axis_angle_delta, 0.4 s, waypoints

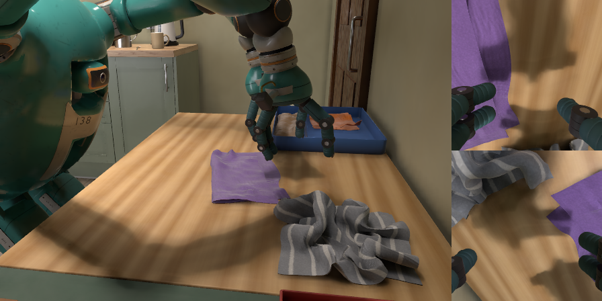R 638 -194 101, 24 9 -97, -90 38 -19, 92, tips 0 -54 146, 12 54 147, -12 56 147. L 605 -89 94, 27 -6 -96, 96 6 27, 55, tips 0 36 145, 12 -36 147, -12 -36 147. Base. Camera 626 -845 318, -17 93 -32, 98 18 -1

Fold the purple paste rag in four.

right position: -1.8 0.8 1.0; rotation: -0.22 0.43 -0.88 11.2; gripper: 8.6; thumb: 0.0 0.1 -0.1; index: 0.0 -0.3 -0.1; middle: 0.0 -0.4 -0.1
left position: -1.9 4.0 1.6; rotation: -0.08 0.28 0.96 17.1; gripper: 4.7; thumb: 0.0 -0.5 -0.1; index: 0.0 0.5 -0.1; middle: 0.0 0.5 -0.1
base: 0.0 0.0 0.0
